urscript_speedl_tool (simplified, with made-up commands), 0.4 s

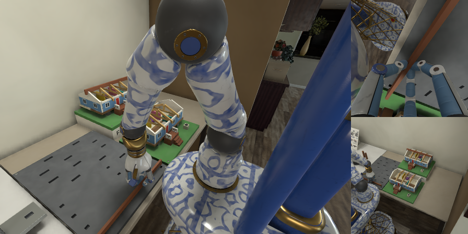R -93 520 386, 6 100 0, -88 5 48, 4, tips 0 -12 146, 6 6 144, -5 6 145. Base. Camera 558, 3 51 86, 100 -7 0

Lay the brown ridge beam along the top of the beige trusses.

speedl(in_tool([-0.097, 0.035, -0.152, 0.00, 0.00, 0.00]), a=5)
rq_move(211)
set_thumb([0.000, 0.000, 0.000])
set_index([0.000, 0.000, 0.000])
set_middle([0.000, 0.000, 0.000])
set_base([0.000, 0.000, 0.000])
